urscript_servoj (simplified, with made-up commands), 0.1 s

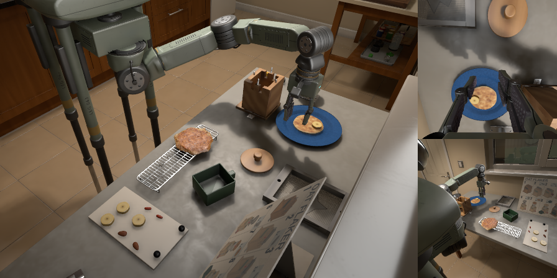R joints -68 107 79 77 76 103 67, 734 271 117, 1 1 -100, -98 -21 -1, 44. Torso joints 591. Base. Camera 1089 -464 711, -53 52 -67, 69 72 1
servoj([-1.1933, 1.8597, 1.3834, 1.3383, 1.3323, 1.8040, 1.1616])
rq_move(161)
set_torso([0.591])
set_base([0.000, 0.000, 0.0000])

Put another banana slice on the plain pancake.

servoj([-1.1907, 1.8719, 1.3553, 1.4665, 1.2840, 1.8002, 1.0185])
set_base([0.000, 0.000, 0.0001])
